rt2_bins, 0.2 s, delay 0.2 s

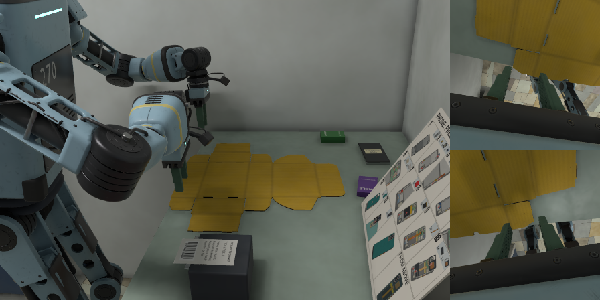R 341 -20 89, 2 12 -99, -17 -98 -13, 45. L 399 305 118, 1 -12 -99, -16 -98 12, 45. Base. Camera 429 -948 577, 3 91 -41, 100 -6 -6

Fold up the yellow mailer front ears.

0 128 128 128 128 128 128 151 128 129 126 128 129 128 152 128 128 128
